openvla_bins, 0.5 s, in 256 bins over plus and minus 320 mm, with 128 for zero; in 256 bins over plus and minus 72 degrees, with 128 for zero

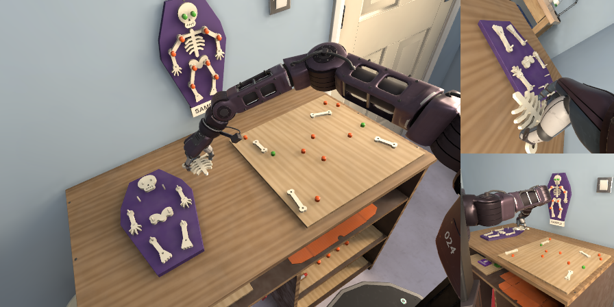R -91 28 803, 2 57 82, -86 43 -28, 40, tips 13 4 104, 13 76 105, 5 37 57, -9 34 50, -18 34 46. Base. Camera 640, -13 -71 -69

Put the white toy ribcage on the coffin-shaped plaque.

128 128 128 128 128 128 77 128 128 128 128 128 128 128 128 128 128 128 128 128 128 128 166 156 128
